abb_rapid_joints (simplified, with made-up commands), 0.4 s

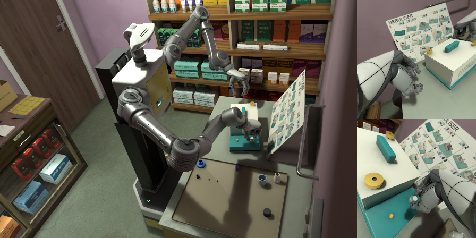R joints 74 47 -88 117 43 -50 60, 598 -11 71, -1 0 -100, 73 69 -1, 11, tips 15 31 134, 17 69 135, 7 48 69, -11 46 62. L joints 42 100 -83 142 -2 -30 116, 462 289 110, 9 -36 -93, -99 3 -11, 31, tips 15 -27 134, 26 -74 135, 7 -74 135, -11 -44 71. Torso joints 664. Base. Camera 832 -1061 1168, -39 65 -65, 91 37 -18
T_ROB_R: MoveAbsJ [74.1,46.9,-88.3,117.1,43.3,-49.9,59.5], v10, fine, tool0;
T_ROB_R: g_MoveTo 11.0;
T_ROB_R: Set_thumb [15.4,31.5,134.4];
T_ROB_R: Set_index [16.6,68.9,135.5];
T_ROB_R: Set_middle [7.1,48.4,68.7];
T_ROB_R: Set_ring [-11.0,46.2,61.8];
T_ROB_L: MoveAbsJ [42.0,99.8,-82.9,141.7,-2.3,-29.6,116.1], v10, fine, tool0;
T_ROB_L: g_MoveTo 30.9;
T_ROB_L: Set_thumb [14.8,-27.3,133.6];
T_ROB_L: Set_index [25.9,-74.5,135.2];
T_ROB_L: Set_middle [6.7,-74.3,134.8];
T_ROB_L: Set_ring [-10.9,-43.5,70.9];
Set_torso [663.8];
Set_base [0.0,0.0,0.0];

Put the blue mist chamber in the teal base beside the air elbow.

T_ROB_R: MoveAbsJ [74.8,47.8,-88.0,117.7,44.5,-49.9,59.0], v20, fine, tool0;
T_ROB_R: g_MoveTo 17.4;
T_ROB_R: Set_thumb [14.2,25.3,134.4];
T_ROB_R: Set_index [16.3,75.7,135.6];
T_ROB_R: Set_middle [7.1,47.0,78.5];
T_ROB_R: Set_ring [-11.0,43.7,70.7];
T_ROB_L: Set_thumb [14.6,-27.2,133.6];
T_ROB_L: Set_index [25.8,-74.2,135.3];
T_ROB_L: Set_ring [-10.9,-43.5,71.0];
